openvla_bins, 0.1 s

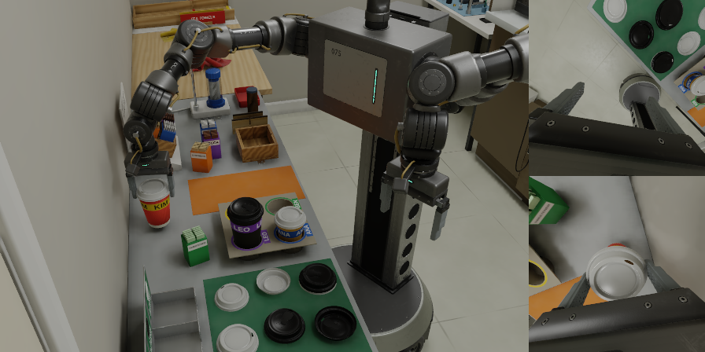R -303 45 1413, 3 82 57, -100 4 0, 91. L 292 87 1039, 3 82 57, -66 -41 63, 110. Base. Camera 955, -3 -82 -57

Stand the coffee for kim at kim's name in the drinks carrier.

129 128 128 128 128 128 205 128 128 128 128 128 128 255 128 128 128
